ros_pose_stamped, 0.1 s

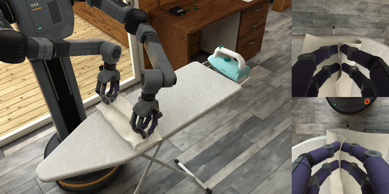R 440 81 944, -1 -27 -96, 0 96 -27, 0, tips 23 -7 176, 22 6 176, -22 6 176, -22 -9 177. L 747 83 943, 0 -26 -97, 0 -97 26, 0, tips 24 8 176, 22 -10 178, -22 -9 177, -22 9 177. Camera 1505 -376 1865, -65 42 -63, 60 80 -8
right_pose: {position: {x: 0.4400, y: 0.0811, z: 0.9445}, orientation: {x: 0.000, y: -0.991, z: 0.136, w: 0.003}}
right_gripper: {position: 0.0000}
right_thumb: {thumb_x: 0.0235, thumb_y: -0.0071, thumb_z: 0.1763}
right_index: {index_x: 0.0221, index_y: 0.0056, index_z: 0.1760}
right_middle: {middle_x: -0.0221, middle_y: 0.0060, middle_z: 0.1764}
right_ring: {ring_x: -0.0221, ring_y: -0.0091, ring_z: 0.1769}
left_pose: {position: {x: 0.7473, y: 0.0830, z: 0.9435}, orientation: {x: 0.991, y: 0.000, z: -0.002, w: 0.131}}
left_gripper: {position: 0.0000}
left_thumb: {thumb_x: 0.0242, thumb_y: 0.0081, thumb_z: 0.1765}
left_index: {index_x: 0.0221, index_y: -0.0100, index_z: 0.1781}
left_middle: {middle_x: -0.0221, middle_y: -0.0086, middle_z: 0.1766}
left_ring: {ring_x: -0.0221, ring_y: 0.0093, ring_z: 0.1774}

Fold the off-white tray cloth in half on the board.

right_pose: {position: {x: 0.4377, y: 0.0998, z: 0.9293}, orientation: {x: -0.002, y: -0.991, z: 0.132, w: 0.002}}
right_thumb: {thumb_x: 0.0221, thumb_y: 0.0252, thumb_z: 0.1566}
right_index: {index_x: 0.0221, index_y: -0.0364, index_z: 0.1464}
right_middle: {middle_x: -0.0221, middle_y: -0.0370, middle_z: 0.1451}
right_ring: {ring_x: -0.0221, ring_y: 0.0364, ring_z: 0.1451}
left_pose: {position: {x: 0.7448, y: 0.1005, z: 0.9282}, orientation: {x: 0.991, y: -0.001, z: -0.002, w: 0.130}}
left_thumb: {thumb_x: 0.0220, thumb_y: -0.0248, thumb_z: 0.1561}
left_index: {index_x: 0.0221, index_y: 0.0391, index_z: 0.1441}
left_middle: {middle_x: -0.0221, middle_y: 0.0349, middle_z: 0.1461}
left_ring: {ring_x: -0.0221, ring_y: -0.0377, ring_z: 0.1448}
